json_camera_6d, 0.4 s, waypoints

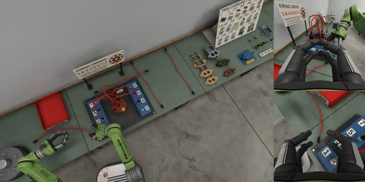R -306 285 1172, -68 18 71, 17 -91 39, 40, tips 19 -28 147, 18 28 147, -18 28 147, -18 -28 147. L -447 277 1043, 73 -55 41, 66 71 -23, 0, tips 18 6 146, 18 -6 146, -18 -6 146, -18 6 146. Base. Camera 1354, 3 -32 -95
{"right": {"position": [-0.306, 0.285, 1.172], "rotation": [-0.716, -0.380, -0.586, 0.167, -0.907, 0.385], "gripper": 0.040, "thumb": [0.019, -0.028, 0.147], "index": [0.018, 0.028, 0.147], "middle": [-0.018, 0.028, 0.147], "ring": [-0.018, -0.028, 0.147]}, "left": {"position": [-0.447, 0.277, 1.043], "rotation": [0.164, -0.436, -0.885, 0.662, 0.713, -0.228], "gripper": 0.000, "thumb": [0.018, 0.006, 0.146], "index": [0.018, -0.006, 0.146], "middle": [-0.018, -0.006, 0.146], "ring": [-0.018, 0.006, 0.146]}, "base": [0.000, 0.000, 0.000]}

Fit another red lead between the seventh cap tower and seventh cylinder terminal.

{"right": {"position": [-0.328, 0.291, 1.185], "rotation": [-0.864, -0.370, -0.342, 0.239, -0.899, 0.367], "gripper": 0.040, "thumb": [0.019, -0.028, 0.147], "index": [0.018, 0.028, 0.147], "middle": [-0.018, 0.028, 0.147], "ring": [-0.018, -0.028, 0.147]}, "left": {"position": [-0.444, 0.282, 1.067], "rotation": [0.156, -0.424, -0.892, 0.663, 0.715, -0.224], "gripper": 0.001, "thumb": [0.018, 0.004, 0.144], "index": [0.018, 0.000, 0.144], "middle": [-0.018, -0.001, 0.143], "ring": [-0.018, 0.001, 0.144]}, "base": [0.000, 0.000, 0.000]}
